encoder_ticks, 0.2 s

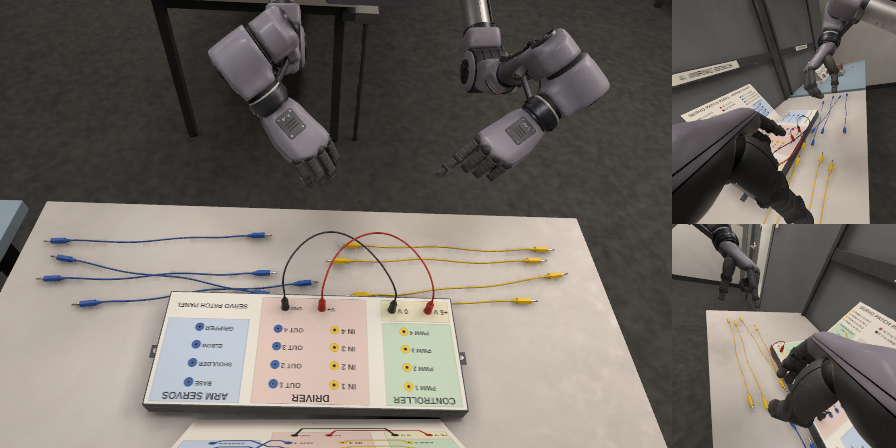R joints 70 -4 60 35 -106 -19, 680 -114 255, -19 20 -96, 71 71 1, 31, tips 15 24 124, 23 70 125, 5 70 125, -13 71 121, -33 71 110. L joints 62 5 72 51 -100 -18, 675 146 253, -8 -39 -92, -69 68 -24, 72, tips 15 12 123, 26 -105 125, 5 -44 75, -11 -40 66, -27 -38 60. Torso joints 354. Base. Camera 1267 -103 839, -61 3 -79, -1 100 4
2849,2006,2730,2447,848,1831,31,15,24,124,23,70,125,5,70,125,-13,71,121,-33,71,110,2753,2100,2873,2634,909,1847,72,15,12,123,26,-105,125,5,-44,75,-11,-40,66,-27,-38,60,354,0,0,2048

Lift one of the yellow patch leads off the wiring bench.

2859,2006,2713,2446,855,1826,31,15,24,124,22,70,125,5,70,125,-13,71,121,-33,71,110,2761,2099,2859,2632,913,1841,71,16,12,123,26,-105,125,5,-44,74,-11,-40,66,-27,-38,60,354,-20,2,2048
